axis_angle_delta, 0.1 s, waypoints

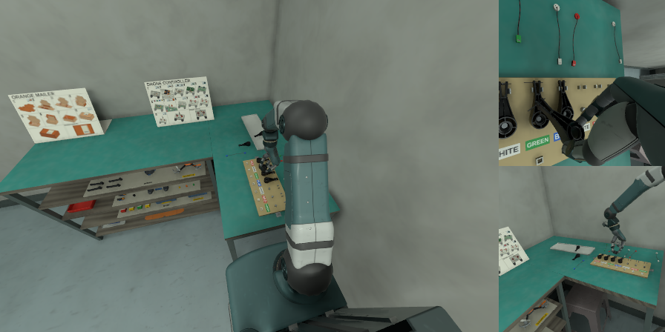R 531 -60 100, 14 46 -88, -76 -52 -39, 14, tips 15 27 125, 15 67 126, 7 44 67. Base. Head -14 49. Camera 15 154 746, 64 -16 -75, -25 -97 0

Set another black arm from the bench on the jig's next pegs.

position: -6.2 -0.7 -0.7; rotation: -0.35 0.47 -0.81 31.2; gripper: 0.0; thumb: -0.1 0.7 -0.2; index: 0.2 -0.7 -0.1; middle: 0.0 0.0 0.0
base: 0.0 0.0 0.0
head: -0.4 0.1
